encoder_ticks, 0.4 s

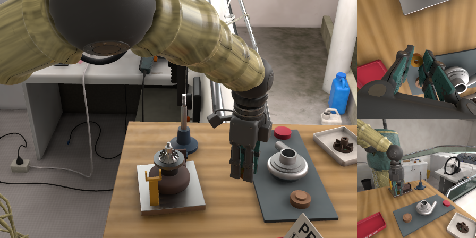R joints 132 42 27 108 -67 -54 -94, 713 -328 930, 1 -1 -100, 70 71 0, 21. Torso joints 637. Base. Camera 291 -1062 1597, 29 79 -54, 94 -34 0
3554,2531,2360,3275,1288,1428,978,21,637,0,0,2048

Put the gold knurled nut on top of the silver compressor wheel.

3610,2558,2407,3395,1261,1376,755,19,638,0,0,2048
